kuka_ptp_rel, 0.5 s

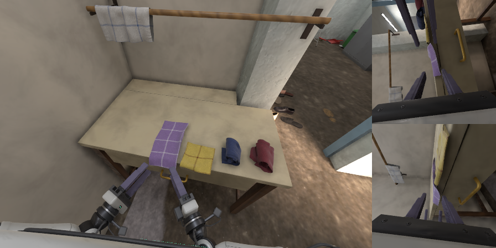R joints 16 20 -93 92 -81 -57 23, 365 83 792, 85 52 -8, -10 1 -99, 52. L joints 16 58 -94 97 -101 -62 57, 376 202 781, 89 -45 -6, -6 1 -100, 52. Torso joints 390. Base. Head 6 49. Camera 148 8 1357, 66 7 -75, 10 -100 0

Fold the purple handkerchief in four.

R: PTP_REL {A1 0.29, A2 -3.63, A3 -2.62, A4 -10.94, A5 -10.39, A6 -5.01, A7 7.23}
L: PTP_REL {A1 -1.48, A2 -7.83, A3 -0.05, A4 -13.74, A5 -7.12, A6 -10.07, A7 4.51}
